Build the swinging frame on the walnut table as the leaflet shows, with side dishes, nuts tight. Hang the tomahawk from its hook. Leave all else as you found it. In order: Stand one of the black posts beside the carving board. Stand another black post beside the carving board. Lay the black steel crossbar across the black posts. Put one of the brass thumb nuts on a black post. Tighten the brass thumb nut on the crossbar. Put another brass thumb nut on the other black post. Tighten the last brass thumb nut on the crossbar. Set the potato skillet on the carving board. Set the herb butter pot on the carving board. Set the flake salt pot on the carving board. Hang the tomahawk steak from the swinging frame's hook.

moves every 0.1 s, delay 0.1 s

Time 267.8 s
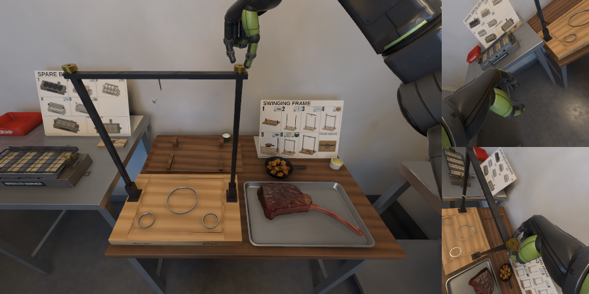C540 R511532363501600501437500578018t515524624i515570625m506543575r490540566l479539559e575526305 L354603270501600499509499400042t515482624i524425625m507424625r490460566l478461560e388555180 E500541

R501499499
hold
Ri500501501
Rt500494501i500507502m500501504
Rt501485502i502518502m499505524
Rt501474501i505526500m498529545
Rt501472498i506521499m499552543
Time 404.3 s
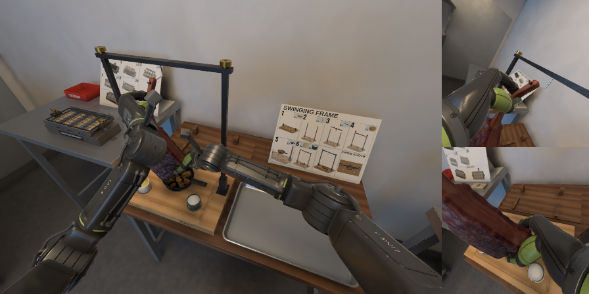C541 R463627370427569501521520596046t515515624i524576626m506576625r490543556l478542551e559591304 L447563379518519597591533477008t514465624i521442625m506442625r490457556l478459551e419610285 E500541

R507498513505500498500 L503498502505500498500
R507498513505500498500e497494503 L503498503506500499500
R506497512505500499500e497495503 L502497502505500499500
R504498507503500499500e498497501 L502497500503500499500
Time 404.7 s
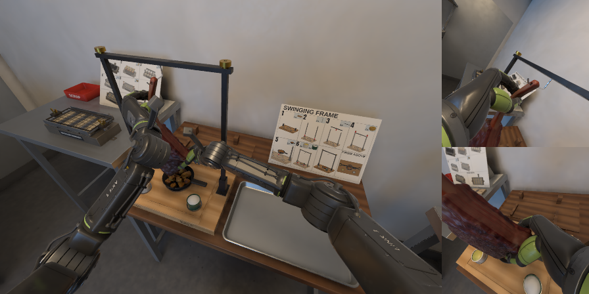C541 R466627377429570506521513597046t514515624i524576626m506576625r490543556l478542551e558589304 L447563381518512598592533479008t514465624i521442625m506442625r490457556l478459551e420611284 E500541

Re498498501
R501497498
hold
L501496498
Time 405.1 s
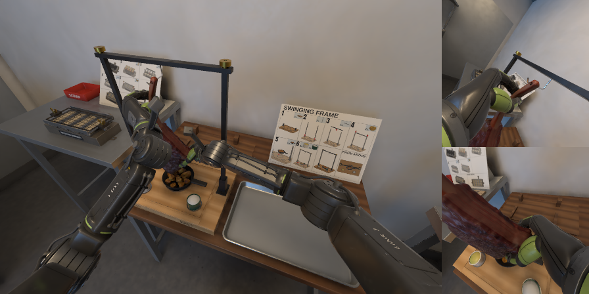C541 R466627377430571507521512597046t514514624i524576625m506576625r490543556l478542551e558589305 L447563381518511598592533479008t514465624i521442625m506442625r490457556l478459551e420612284 E500541

hold
hold
hold
hold
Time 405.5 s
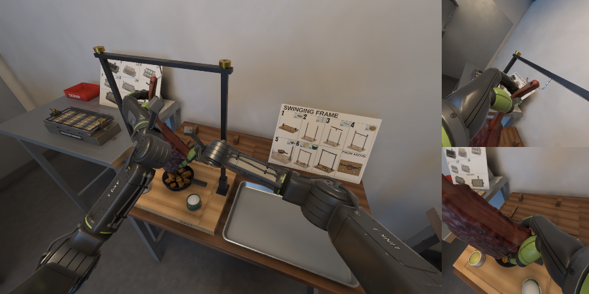C541 R466627377430571507521512597046t514514624i524576626m506576625r490543556l478542551e558589305 L447563381518511598592533479008t514465624i521442625m506442625r490457556l478459551e420611284 E500541

R501499498t502516498i499491499m500492498 L501499498t508473488i499514494m500509496
Rt500505500i500497500m500497500 Lt503490497i500505499m500503499
R501499498t500499500i500501500m500501500 L501499498t500501500i500499500m500499500
R501499498t500497500i500503500m500503500 L502499498t500503500i499497500m500497500
